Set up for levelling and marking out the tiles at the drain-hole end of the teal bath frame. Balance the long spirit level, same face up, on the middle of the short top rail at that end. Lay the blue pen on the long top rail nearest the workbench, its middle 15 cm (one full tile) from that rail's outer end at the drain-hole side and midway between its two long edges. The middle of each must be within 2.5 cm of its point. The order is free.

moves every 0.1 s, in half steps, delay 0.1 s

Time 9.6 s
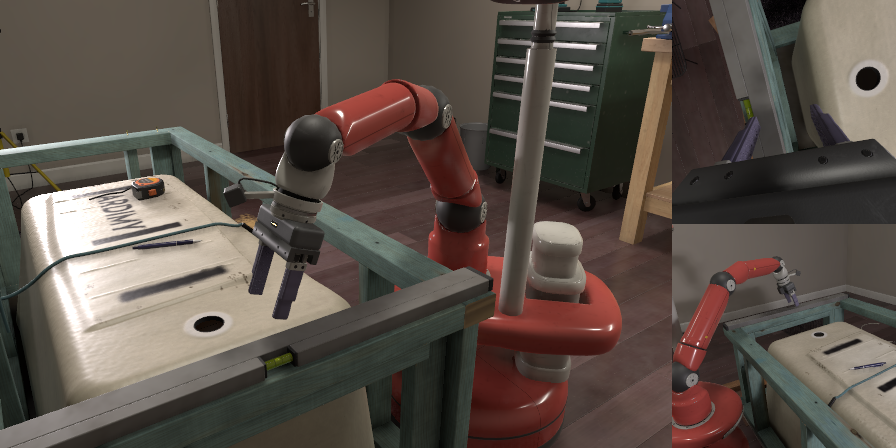C522 R473597424470594482449500586069e541543506

R442506602500506500497
R442508604500508500500
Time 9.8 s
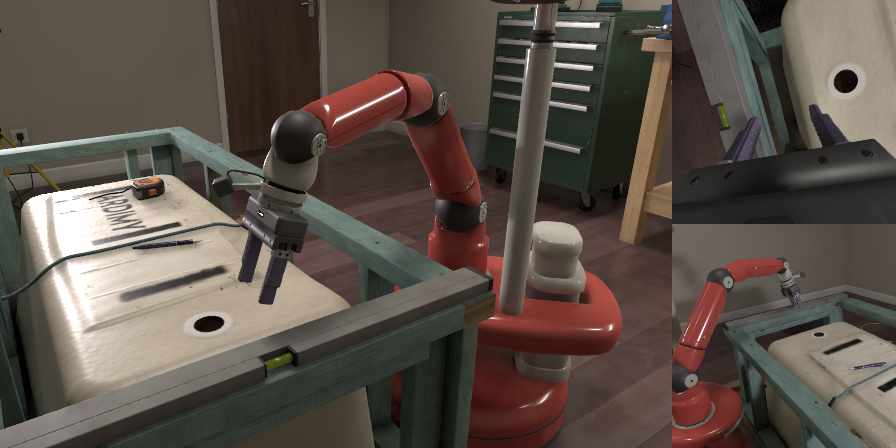C522 R467598434469594482451500587066e540540513

R442508604500508500497
R444508601500508500500
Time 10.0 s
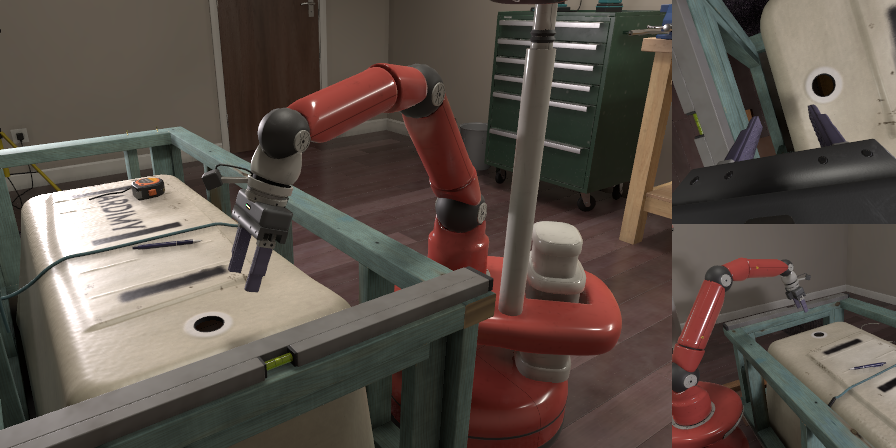C522 R461599445469594483453500588063e540537518

R442508602500508500497
R442506602502508500500
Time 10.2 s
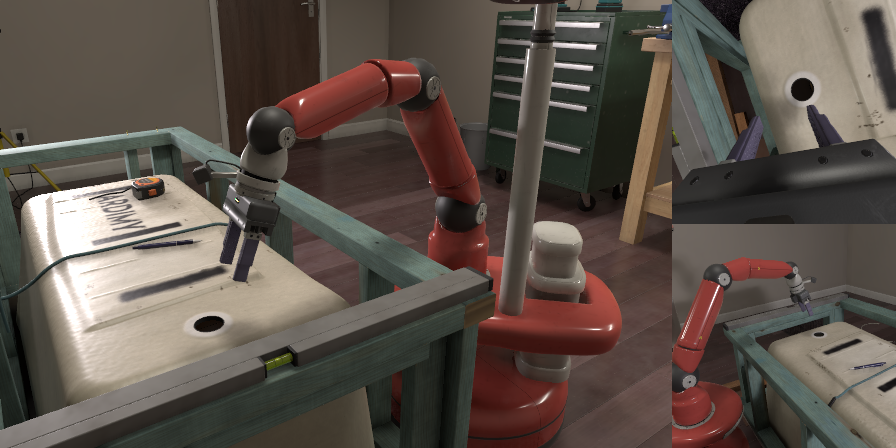C522 R455600455469594484455501590060e539535523

R442506602502508500497
R442506602500508502500
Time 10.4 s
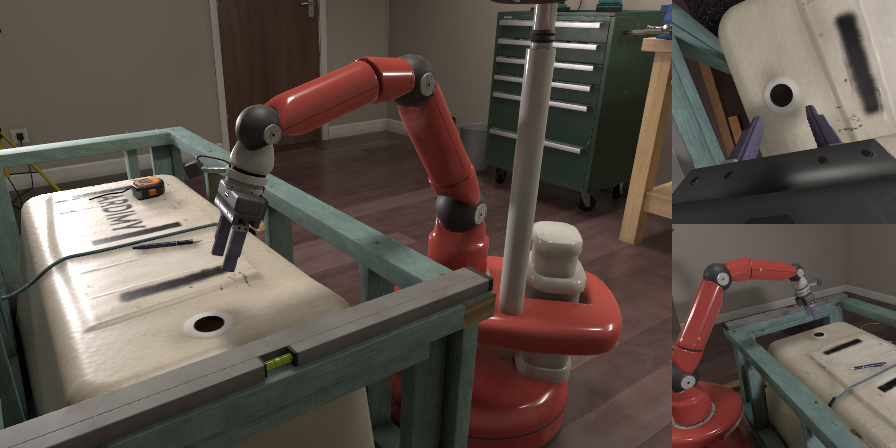C522 R449601465468594485458500591057e537534526

R442508604500508502497
R442508604500508500500
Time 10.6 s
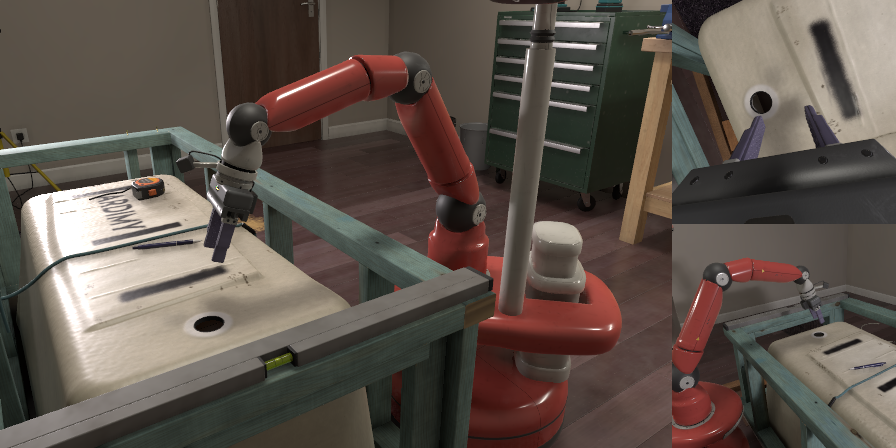C522 R441602479467594486461500592054e535534530

R444508601500508500497
R444508601500508500500
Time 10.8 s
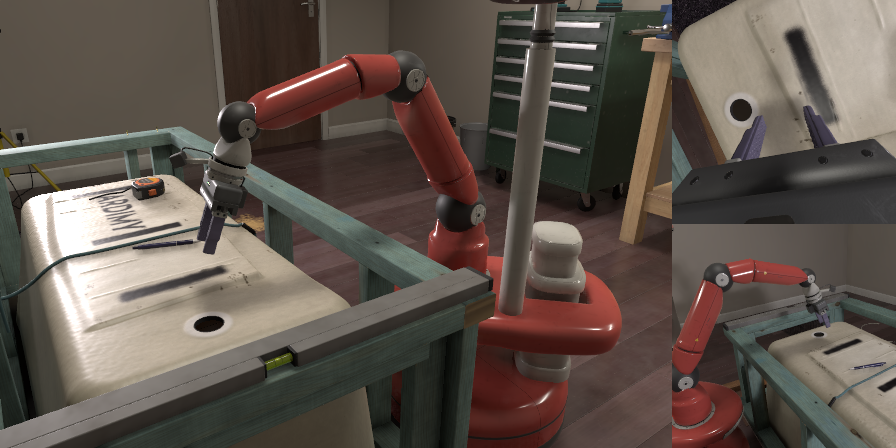C522 R435603489467594487464500593051e533534534

R443508599500508500497
R440506602500508500500
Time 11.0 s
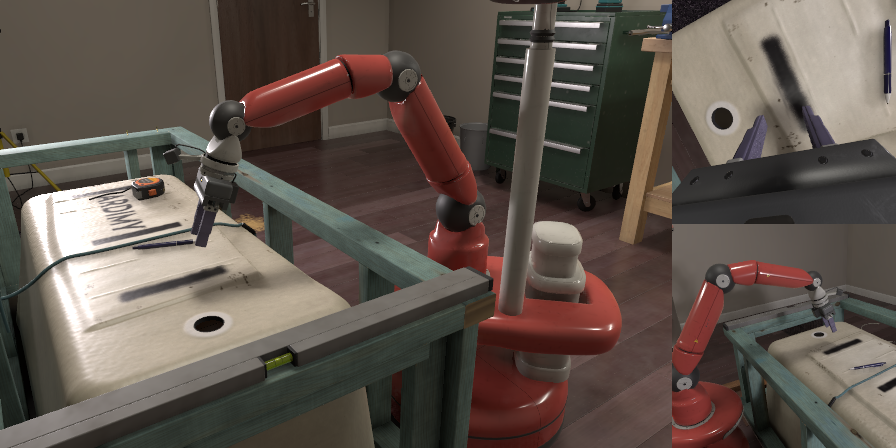C522 R429604499467594488466500594048e530534537

R442508602500508502497
R442508604500508502500
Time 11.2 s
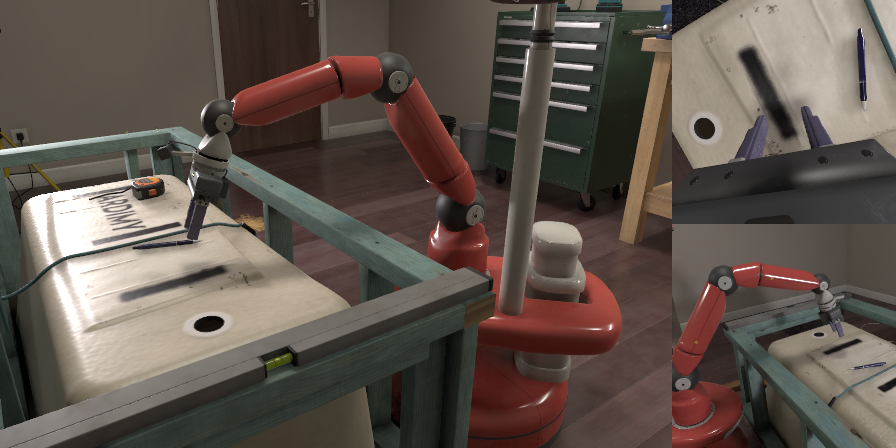C522 R425605507467594489468500595045e527535540

R444506601500508500497
R442508604500506500500
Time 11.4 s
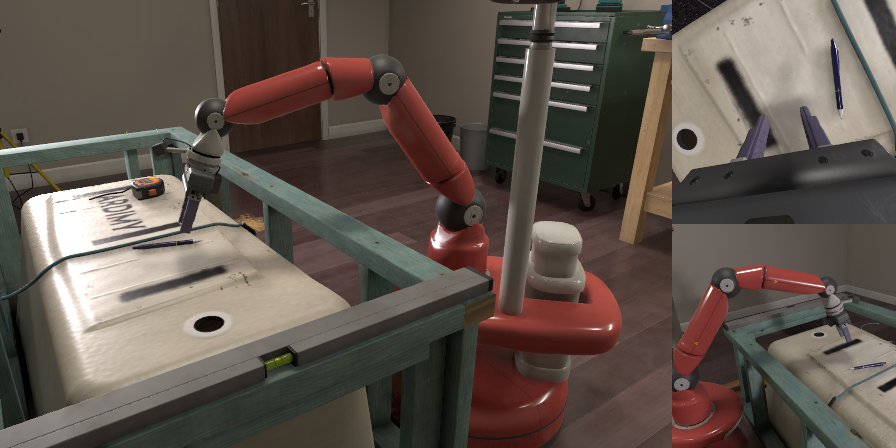C522 R417606520466594490472500596042e523537543

R445506597500506502500
R453506582500506502500
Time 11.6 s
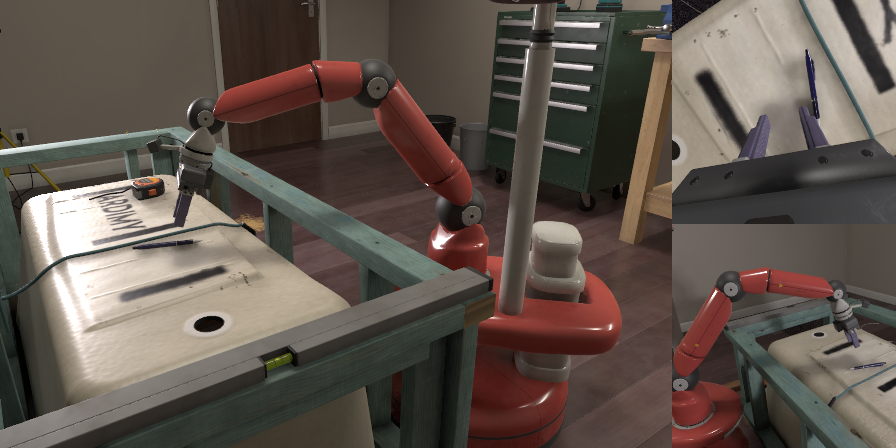C522 R412607530466593491474500596042e519540546

R467504560
R482500534
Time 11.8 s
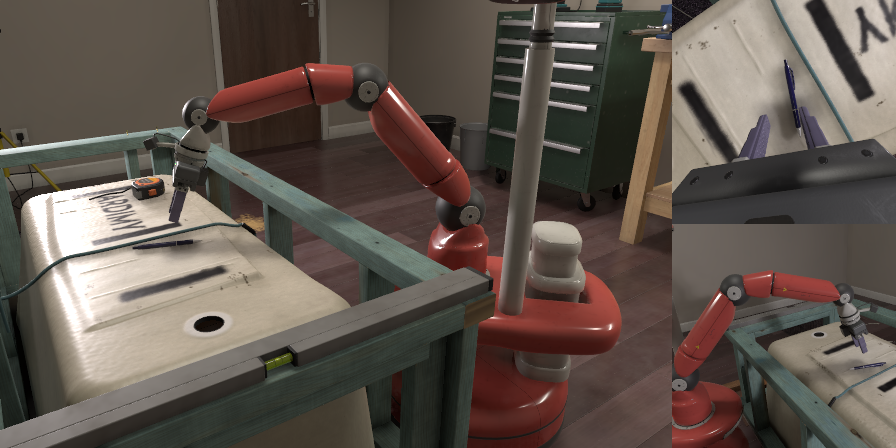C522 R409608536466593491474500597042e516542549

hold
hold
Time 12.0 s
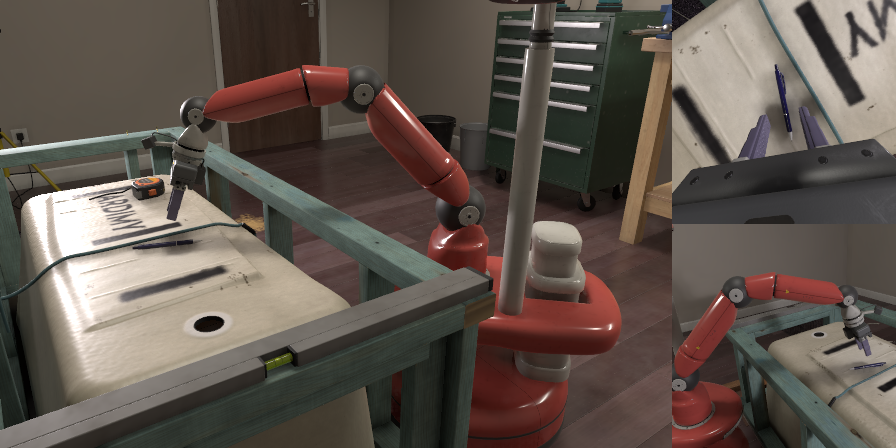C522 R408608536466593491474500597042e515542549

hold
hold
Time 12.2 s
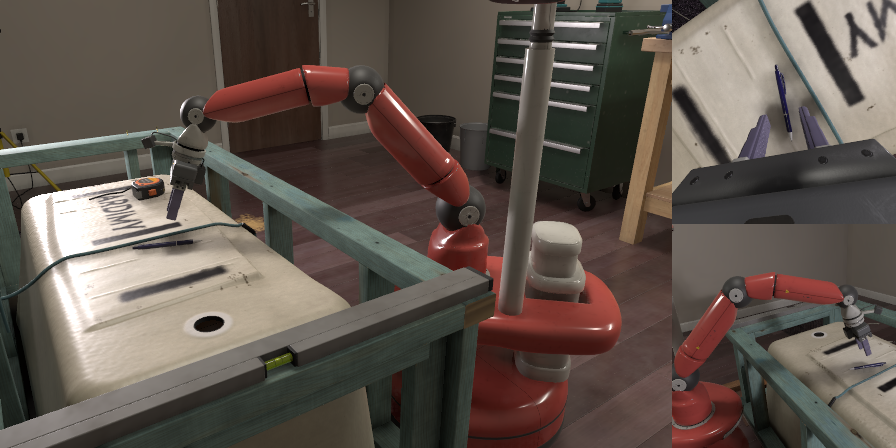C522 R408608536465593491474500597042e515542549

hold
R498528498500502500495
R493556495500502500492
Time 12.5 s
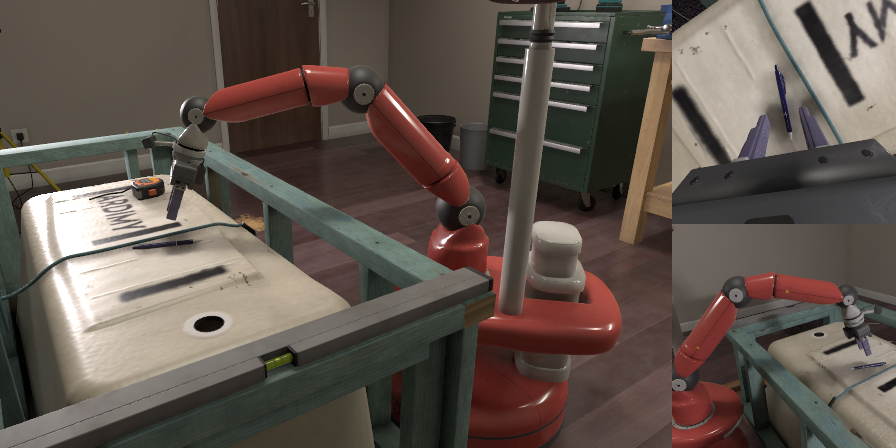C522 R408611536465593491475500597033e515542549

R489570495500502498500
R489560495500502500500e476524485
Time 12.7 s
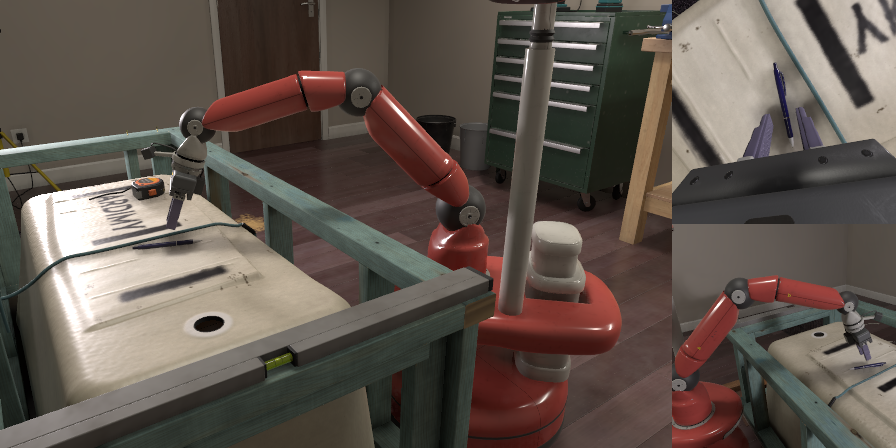C522 R407617535466594491475500597034e512545548

R490548497
R490538497
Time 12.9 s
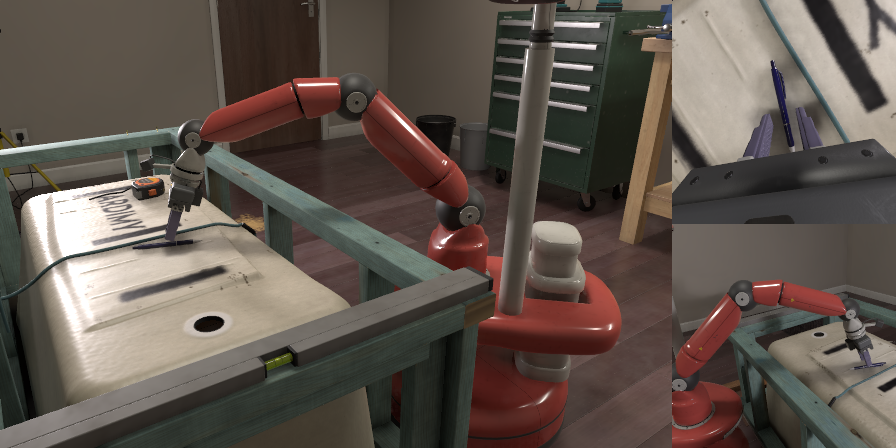C522 R405623535466594492476500597034e511547547

R494520499
R498506500
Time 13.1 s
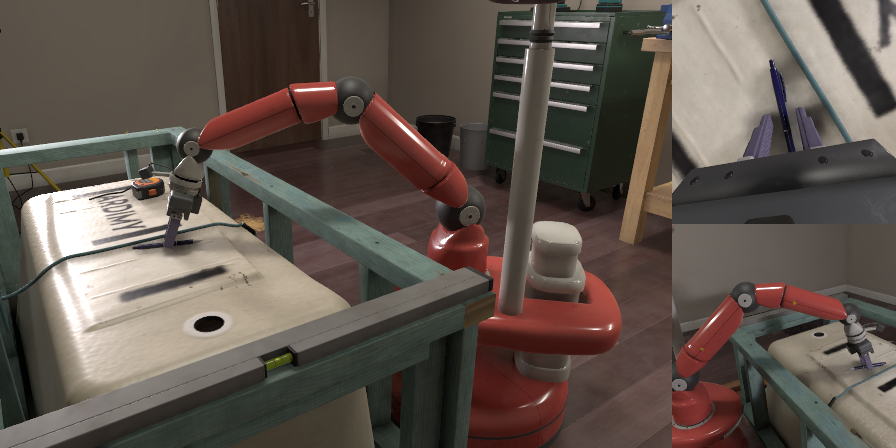C522 R404625535466594492476500597033e509548547

hold
R502498500500500500467
hold
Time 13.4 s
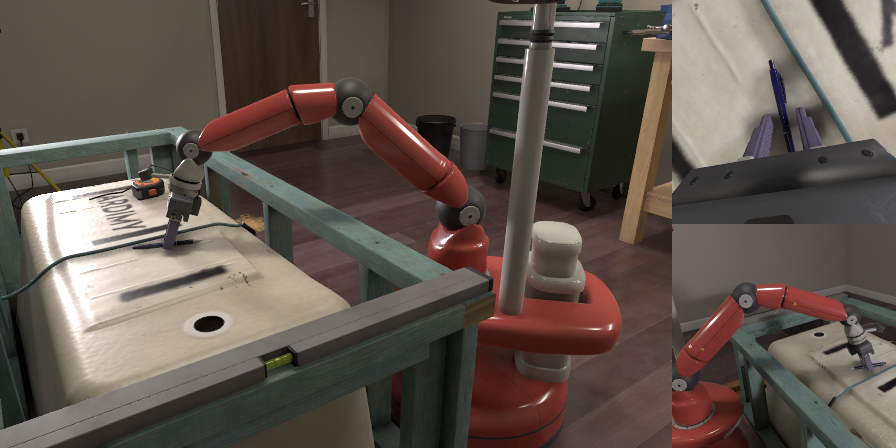C522 R404625535466594492476500597034e509548547

hold
hold
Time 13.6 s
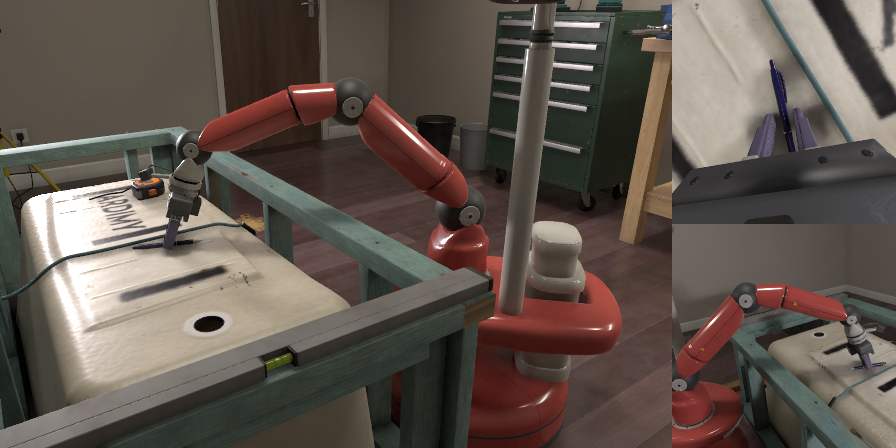C522 R405625534466594492476500597011e509548546

hold
R500498502
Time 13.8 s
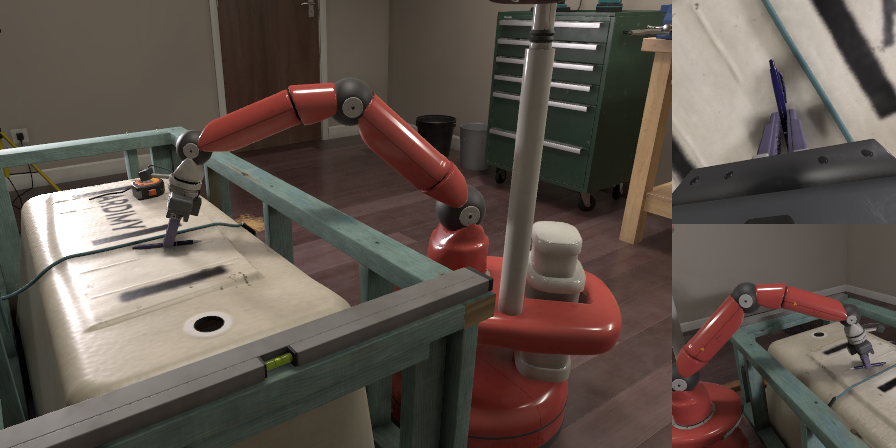C522 R405625535466594492476500597010e509548547

hold
hold
hold
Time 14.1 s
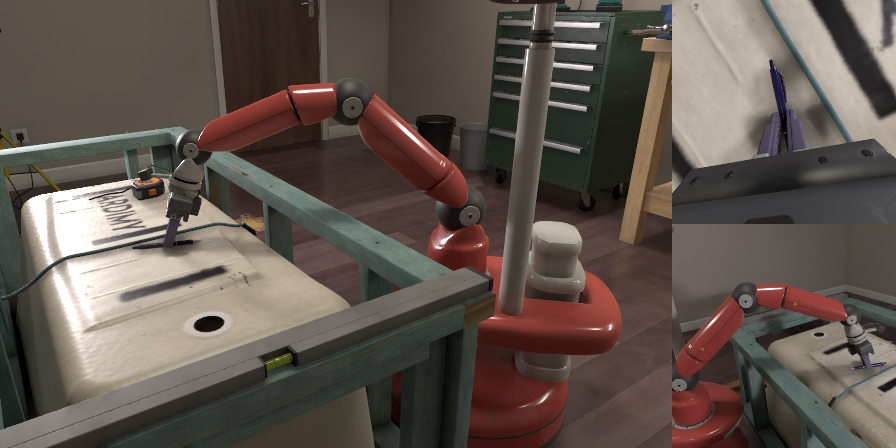C522 R404625535466594492476500597010e509548547

hold
hold
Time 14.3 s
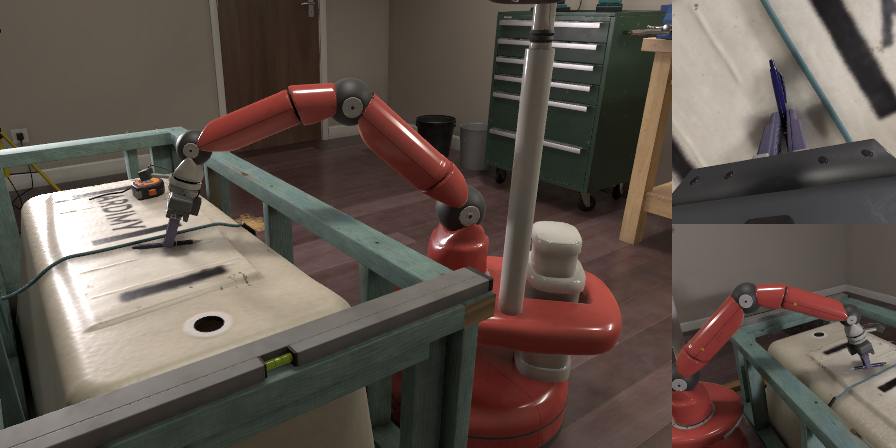C522 R404625535466594492476500597010e509548547

hold
hold
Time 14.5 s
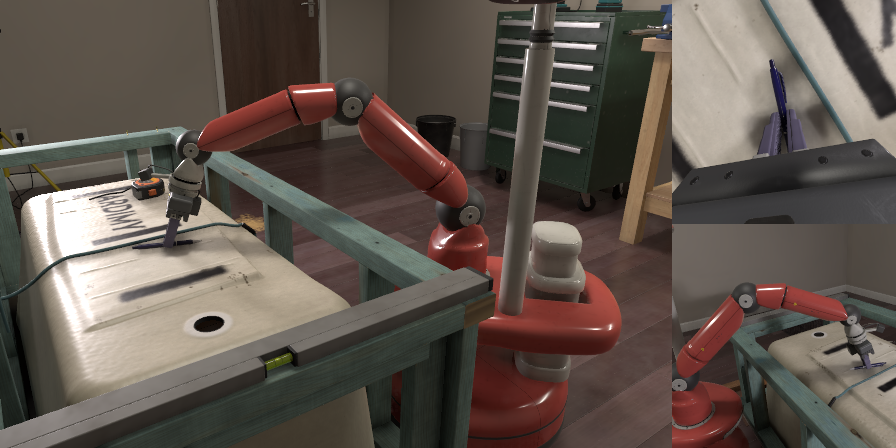C522 R404625535466594492476500597010e509548547

R506470497
R513440494
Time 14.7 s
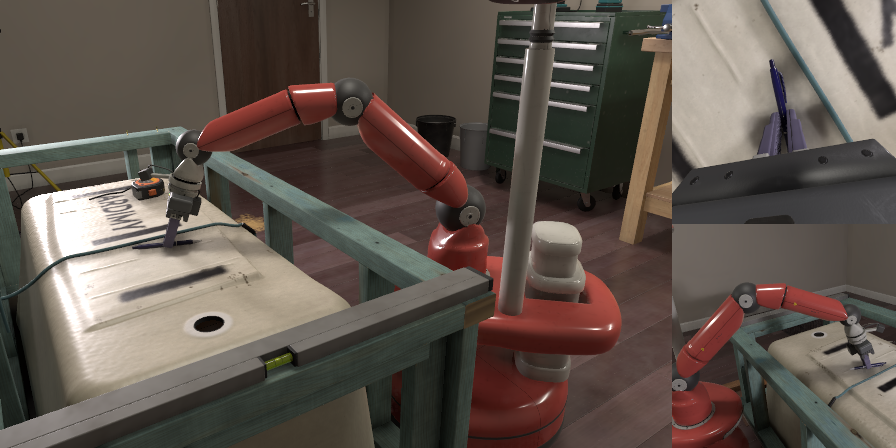C522 R405624535466594492476500597010e510548547

R536426484500492500500
R561438475500480500500
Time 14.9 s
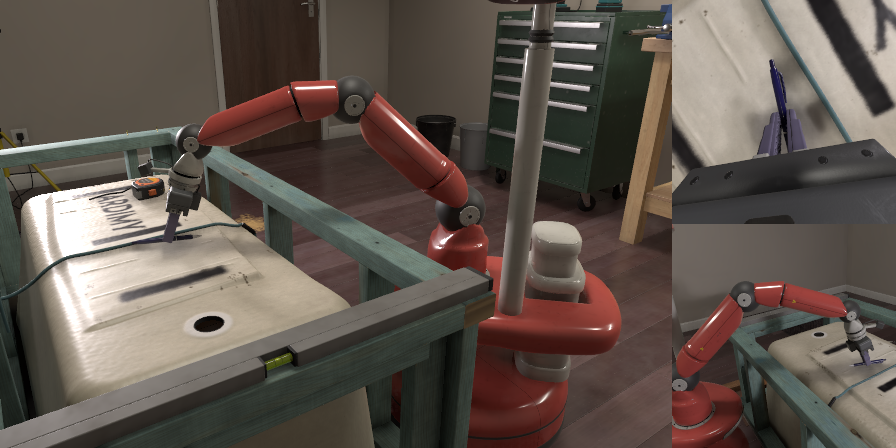C522 R407616533466594491474500597010e513544547

R585452466500470500500
R598466460500462500500
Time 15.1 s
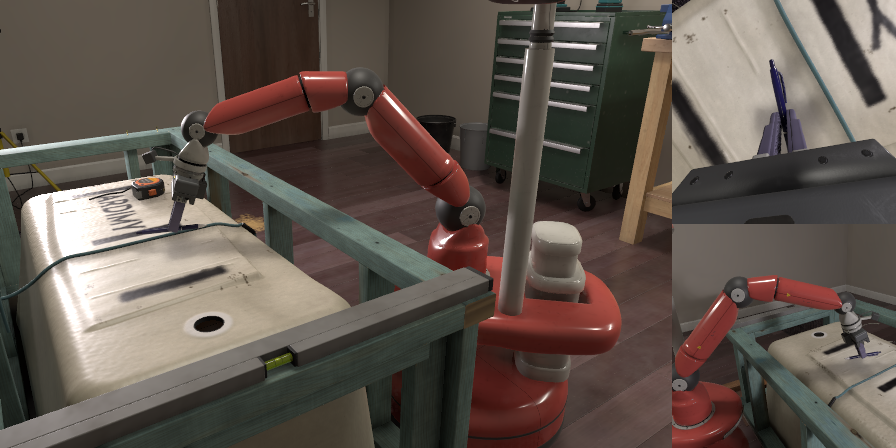C522 R415611530466593488465499594010e520538548

R604478457500460498500
R602482458500460498500
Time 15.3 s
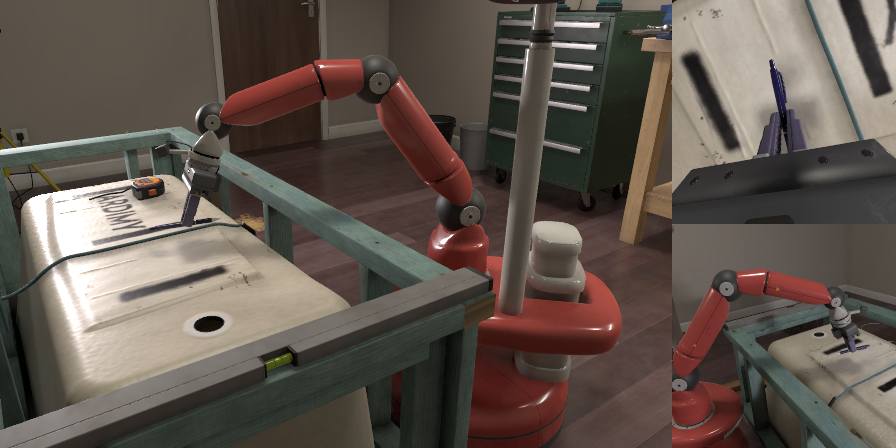C522 R426609525469593483452499587010e528533549

R602482458500458498500
R600482458500458500500
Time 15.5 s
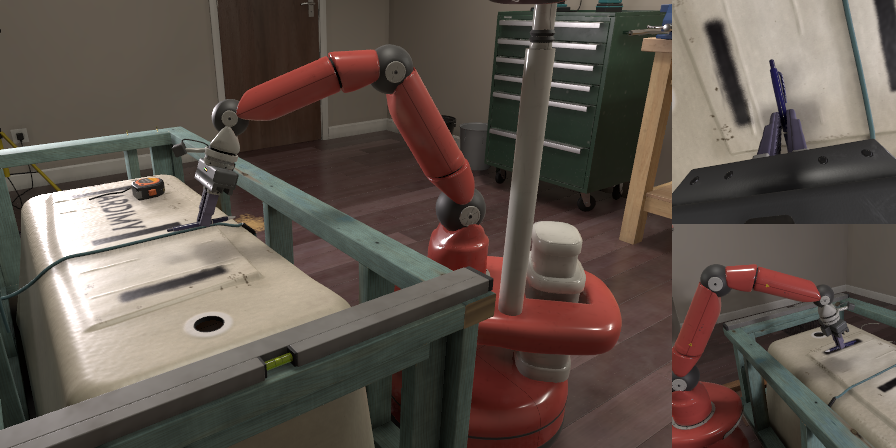C522 R436607520472594479439499579010e535529551

R596482460500460500500
R594484463498460498500
